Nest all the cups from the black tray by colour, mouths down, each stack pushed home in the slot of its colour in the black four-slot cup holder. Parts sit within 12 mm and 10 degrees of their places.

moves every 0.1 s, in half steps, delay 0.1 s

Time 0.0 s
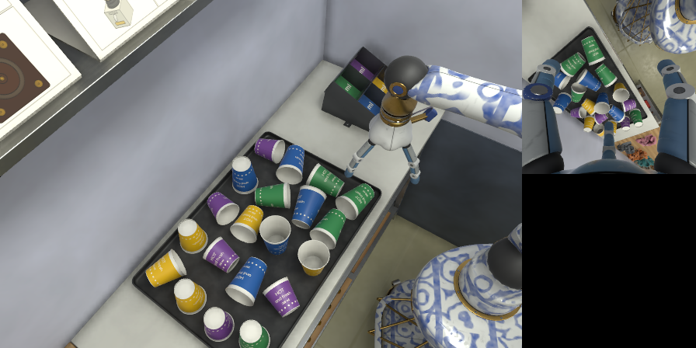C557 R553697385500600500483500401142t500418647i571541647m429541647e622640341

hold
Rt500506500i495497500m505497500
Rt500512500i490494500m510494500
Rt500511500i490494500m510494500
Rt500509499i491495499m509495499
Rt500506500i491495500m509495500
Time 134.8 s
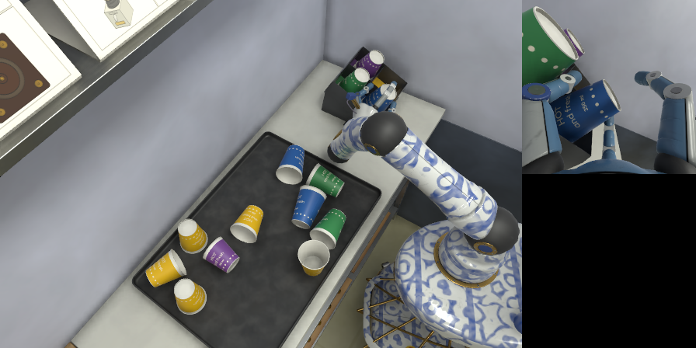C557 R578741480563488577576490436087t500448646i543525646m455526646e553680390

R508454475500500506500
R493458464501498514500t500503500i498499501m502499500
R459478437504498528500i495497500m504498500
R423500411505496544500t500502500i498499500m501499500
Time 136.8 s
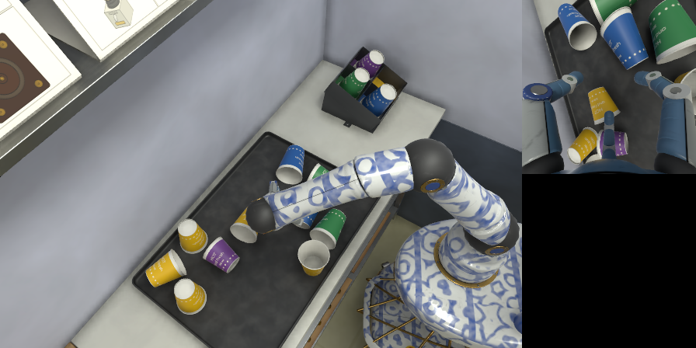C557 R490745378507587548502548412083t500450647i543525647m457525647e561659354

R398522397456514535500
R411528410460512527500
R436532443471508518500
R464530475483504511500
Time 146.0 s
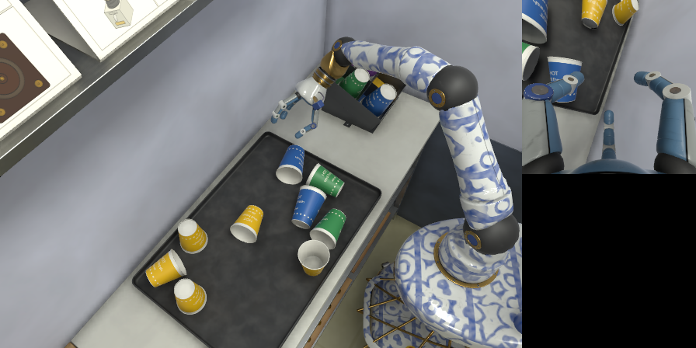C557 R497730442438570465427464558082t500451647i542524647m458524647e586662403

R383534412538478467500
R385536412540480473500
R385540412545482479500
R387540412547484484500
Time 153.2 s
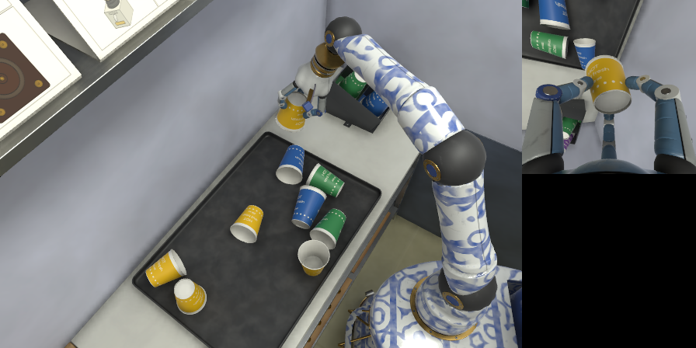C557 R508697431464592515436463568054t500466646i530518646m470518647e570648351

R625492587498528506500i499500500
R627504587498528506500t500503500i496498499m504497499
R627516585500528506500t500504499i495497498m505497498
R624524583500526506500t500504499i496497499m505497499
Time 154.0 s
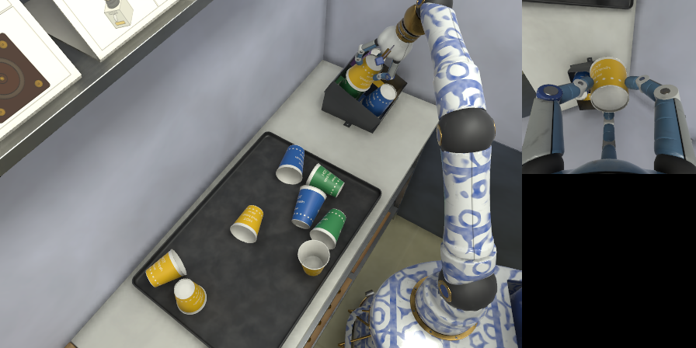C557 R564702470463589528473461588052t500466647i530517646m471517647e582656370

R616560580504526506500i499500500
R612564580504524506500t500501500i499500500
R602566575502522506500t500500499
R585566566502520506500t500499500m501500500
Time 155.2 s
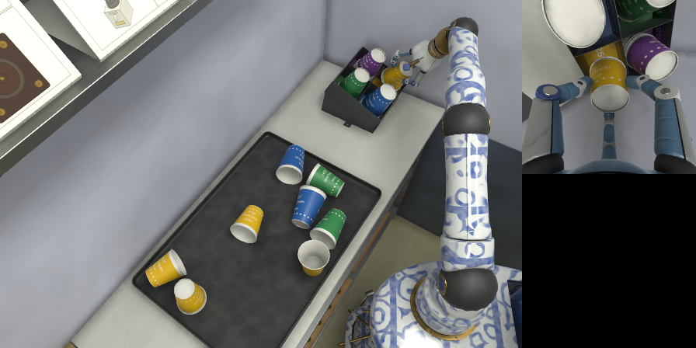C557 R595736499466585541500457590054t500465647i531517647m470518646e597681394

hold
R500478494498504500500
R501454488494506502500
R500414474488514507500
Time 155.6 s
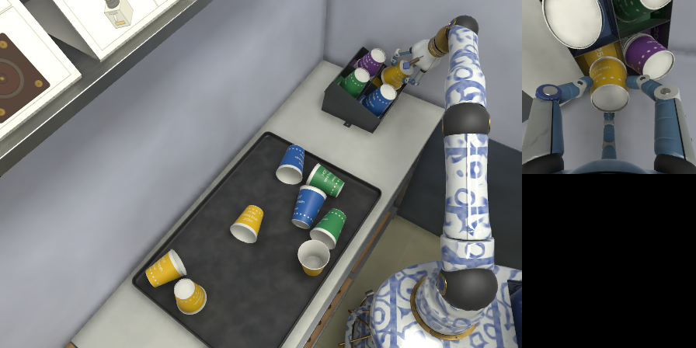C557 R595733498467585540502458591054t500465647i531518647m470518646e596680394

R499392460481522511500
R489410435473532514500
R480448419467536516500
R473474432475528514500
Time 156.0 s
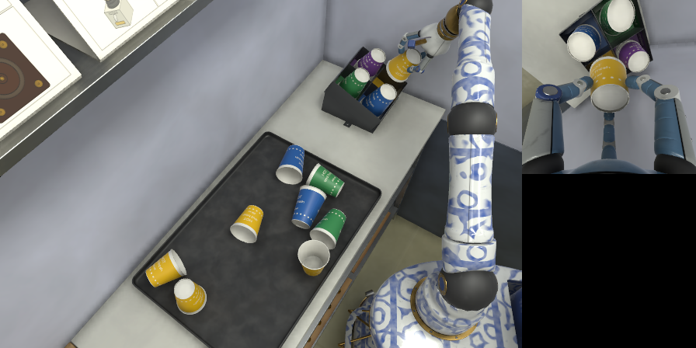C557 R594715488466588533522473594054t500465647i531518647m470518646e596674390

R477486458486514507500
R487494481
hold
hold
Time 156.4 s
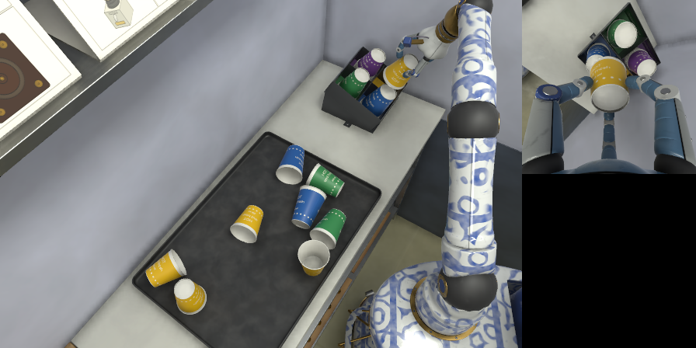C557 R590713480465589529532482593054t500465647i531518647m470518646e592666383

R500500500
hold
B498495500
B494486500
B490478500
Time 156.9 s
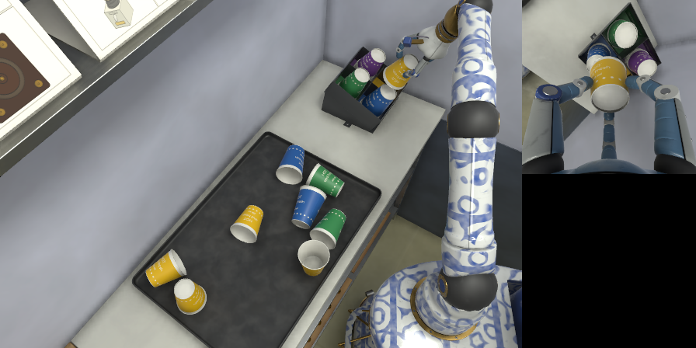C557 R590712480465589528532483593054t500465647i531518647m469518646e593666384

B488476500
B490479500
B494487500
hold
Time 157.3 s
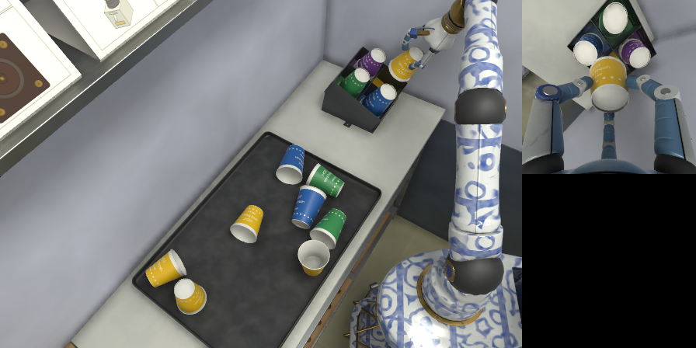C557 R596713489465589528532483593054t500465647i531518647m469518646e598666392

hold
hold
hold
hold
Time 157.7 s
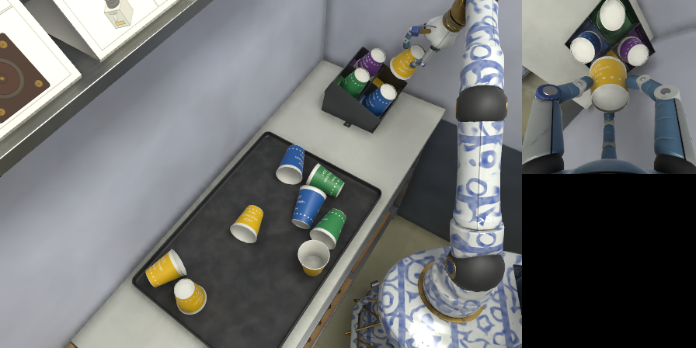C557 R597713489465589528532483593055t500465647i531518647m469518646e599666393

hold
R505516510
R510536521
R510554529
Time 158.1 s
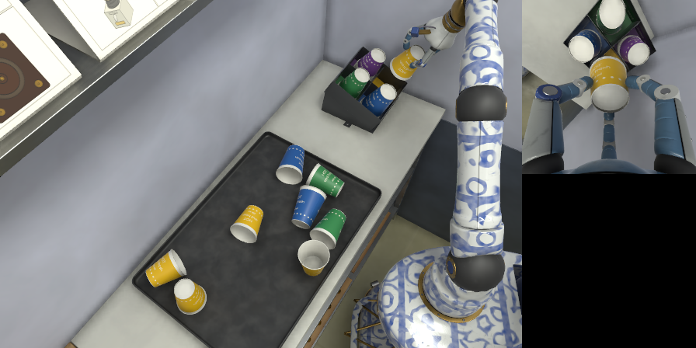C557 R597715491465589528532483593055t500465647i531518647m469518646e599667394

R504566532
R494574531
R486578529
R480578526
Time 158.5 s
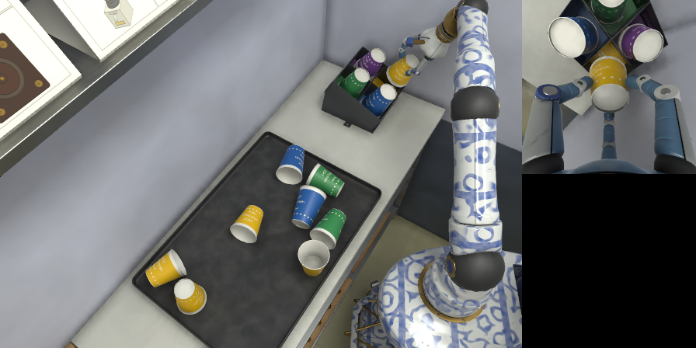C557 R598729497465589528532483593055t500465647i531518647m469518646e601674400

R476574522
R475568518
R477564516
R481552513
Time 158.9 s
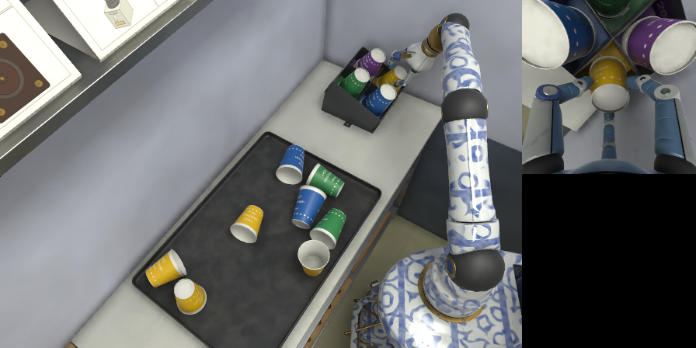C557 R593745502465589528532483593055t500465647i531518647m469518646e598680404

R485542511m501500500
R488528507i499500500
R492518505t500499500i501500500m499500500
R496510502t500498500i501501500m499501500
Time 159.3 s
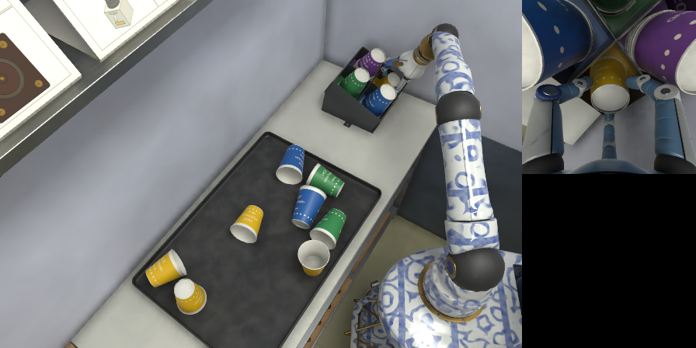C557 R590753504465589528532483593055t500465647i531518647m469518646e597685407

R496508502500498500500t500498500i502501500m498501500
Rt500497500i502502500m498501500
R500502500t500494500i505503500m495503500
Rt500494500m495503500
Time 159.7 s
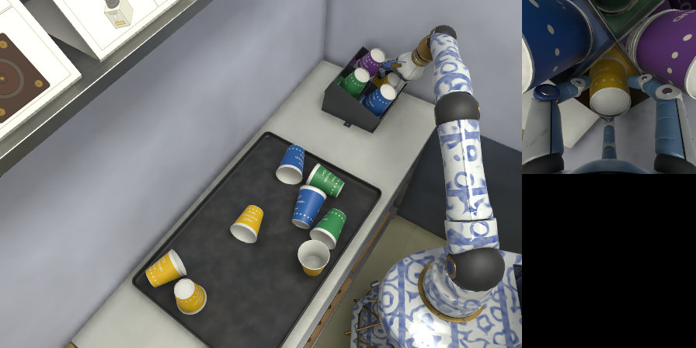C557 R589754504465589528531483594060t500462647i533519647m467519646e597686408

Rm496502500
Rt500497500
Rt500497500
R504488496
R509470491t500496501
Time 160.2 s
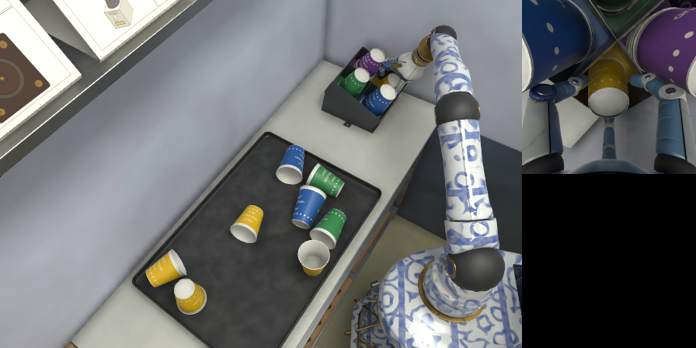C557 R589754505465589528531483593069t500459646i537522647m463522646e597686408

R515444483502496498500
R514416473502488496500t500499500
R493402458503466490500t500501500
R456408447509436481500
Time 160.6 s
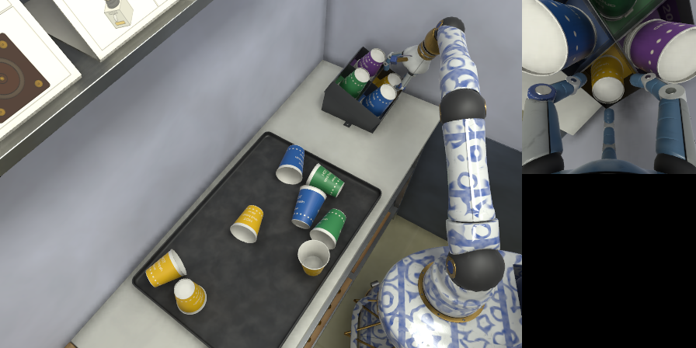C557 R592743501465589528527481594071t500455647i537522647m463522646e598680404

R430428447510422477500t500501500
R427454455508426479500
R433474463509432483500
R435480467507436485500
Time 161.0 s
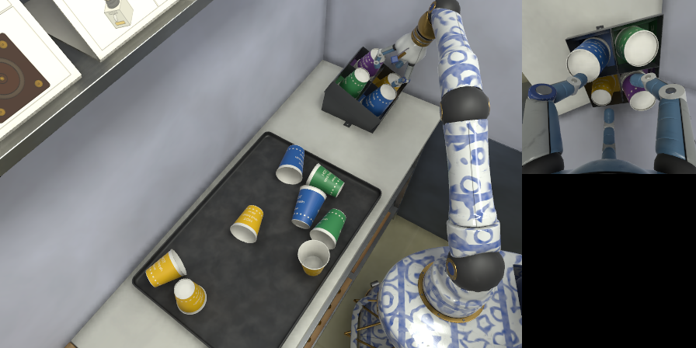C557 R580728490467593518477474594071t500456647i537522647m463522646e593672398

R433480467507436485500t500495500i505503500m495503501
R433486467509436485500t500493500i507504500m493504501
R435490465509436487500m494503500
R435490463507436487500
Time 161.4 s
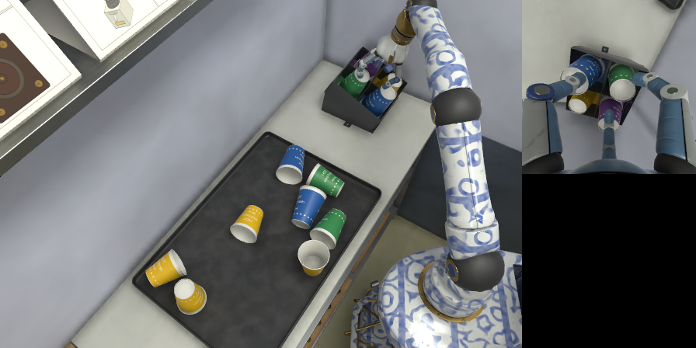C557 R567725483471595510434473570079t500452647i541524647m459524647e588670395

R433492465507436487500
R433498467507436487500
R433502465507434489500
R435504465507436489500
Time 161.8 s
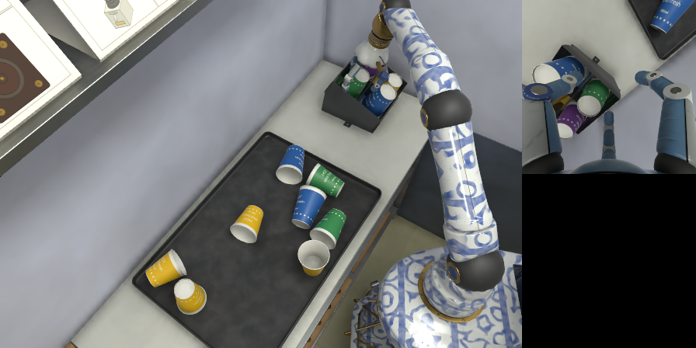C557 R553723475477597503407477530085t500450647i544525647m456525647e582668393

R435506465507436489500
R435510467507436489500e461504489
R433514465505434490500
R435516465505436490500
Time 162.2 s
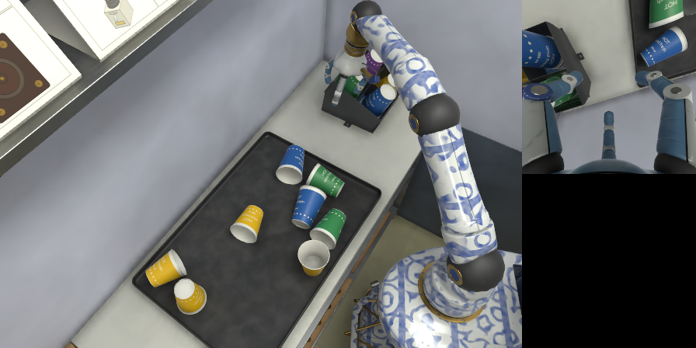C557 R539725468484599500403484482085t500450647i544525647m456525647e575669390

R437520467507436491500
R437528467505436492500
R435534465505436492500
R435536467505438492500
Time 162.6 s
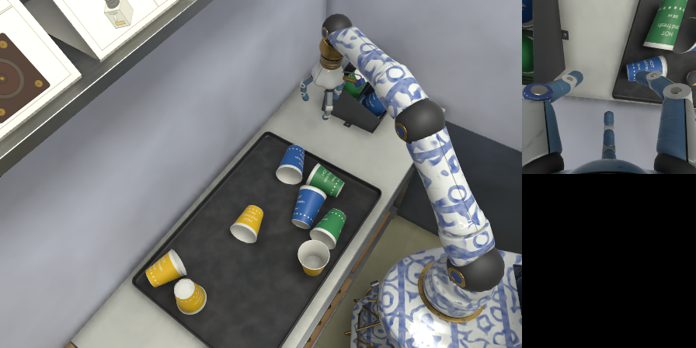C557 R526729460491600498422492438085t500450647i544525647m456525647e568670388

R435550465505436492500
R431580463505430490500
R441588468503442492500
R466568480502468496500
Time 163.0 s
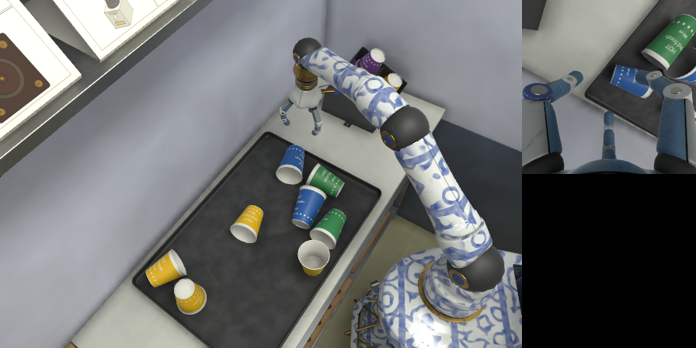C557 R512741453498600500460499409085t500449647i544525647m456525647e560673386

R489538493502488500500
hold
R500502500
hold
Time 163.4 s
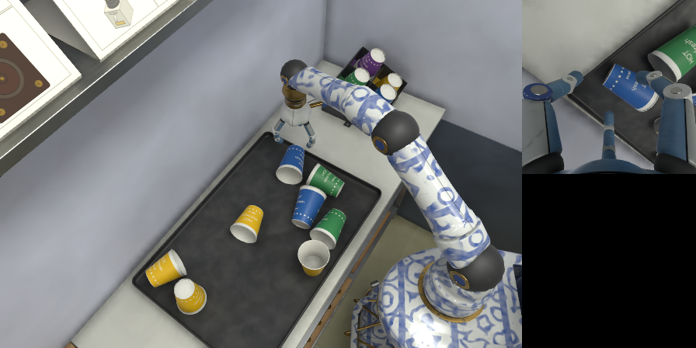C557 R508751450500600501474501403085t500449647i544525647m456525647e557675386

hold
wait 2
R502500502
hold
hold
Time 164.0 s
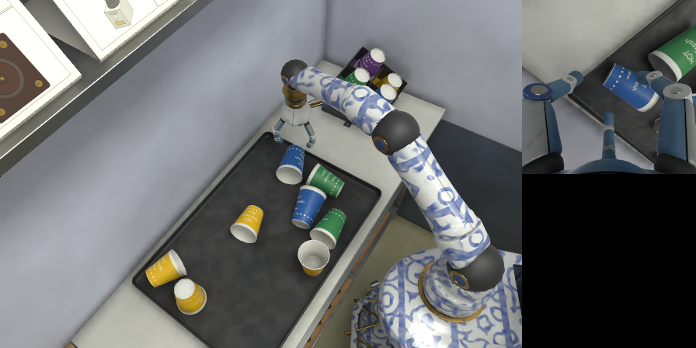C557 R508751450500600501474501403085t500449647i544525647m456525647e557675386

hold
R496516502
R492534503
R494550502
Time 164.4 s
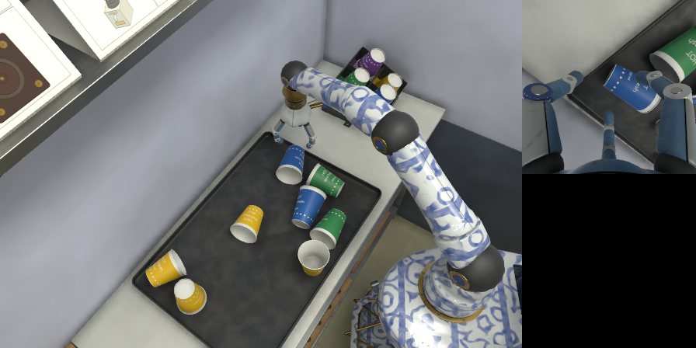C557 R507754451500600501474501403085t500449647i544525647m456525647e557676387

R498558500t500503500i498499500m503499500
R500558500t500508500i493496500m507496500
R500552500t500501500i499499500m501499500
R500538500t500505499i494496499m506496499
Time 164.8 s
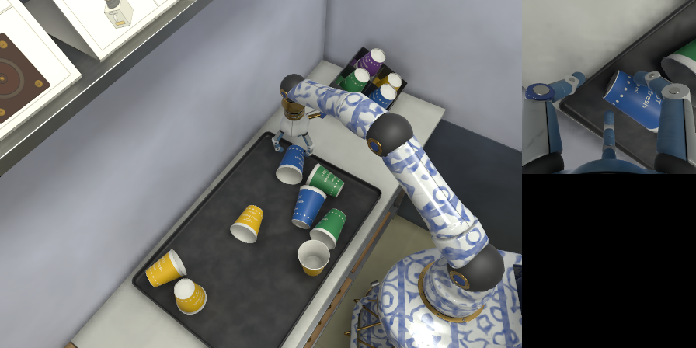C557 R507766451500600500474501403077t500454647i540524647m460523647e555680389

R500522500t500503500i498499500m502499500
R500510500t500505500i496498500m504498500
R500504500t500501500i499500500m501500500
Rt500503499i495497499m505497499
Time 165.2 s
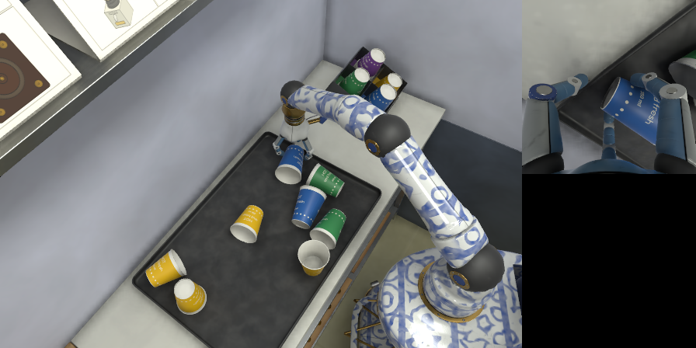C557 R507770451500600501474501404070t500458647i538522647m462522646e555682390

Rt500506498i490494498m510495498
R502496500t500509499i488493498m512493498
R506474502500502496500t500506499
R514446503503506490500
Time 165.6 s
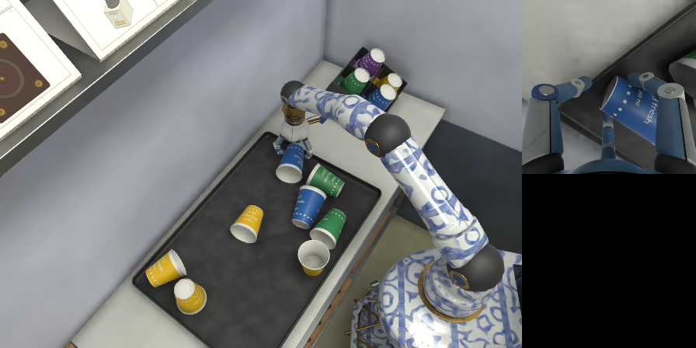C557 R507769451501600501474501404060t500465645i536517646m465517646e555681390

R537416509510520475500t500495502i498503501m501504501
R561394518517532457500t500494502i499504501
R584384522530542442500i498505500m502505501
R596382525541548435500
